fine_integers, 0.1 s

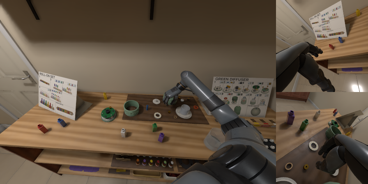R 484 -465 104, 0 0 -100, 27 96 0, 19, tips 17 29 123, 25 65 124, 6 64 125, -13 40 66. L 427 428 292, 0 1 -100, -100 0 0, 96, tips 17 13 122, 29 -106 123, 6 -107 125, -18 -107 121. Base. Head -25 38. Camera 128 -37 611, 71 -33 -62, -43 -90 0
48377,-46513,10398,-4309,-31117,-11,1917,1711,2888,12308,2512,6465,12444,560,6445,12456,-1312,4034,6628,42696,42781,29168,-22183,22197,155,9600,1695,1270,12194,2906,-10600,12348,560,-10692,12459,-1799,-10702,12099,0,0,0,-4403,6670

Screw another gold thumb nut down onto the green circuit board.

47789,-47627,7219,-2952,-31179,-9,1929,1763,2915,12310,2492,6444,12447,560,6508,12457,-1329,4032,6639,42697,42787,29162,-22184,22198,163,9600,1695,1270,12195,2906,-10600,12348,560,-10692,12459,-1799,-10702,12099,0,-7,-1,-4379,6670
